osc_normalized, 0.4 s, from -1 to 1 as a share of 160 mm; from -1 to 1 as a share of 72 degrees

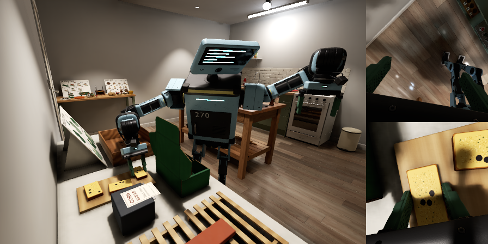R 588 -251 29, 26 32 -91, 78 -63 0, 48. L 375 466 318, 0 0 -100, 0 -100 0, 110. Base. Camera 1191 139 488, -91 -27 -30, -29 96 1

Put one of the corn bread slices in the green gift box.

[-0.007, -0.037, 0.224, -0.001, -0.001, -0.018, 0.16, 0.000, 0.000, 0.000, 0.000, 0.000, 0.000, -1.00, 0.000, 0.000, 0.000]
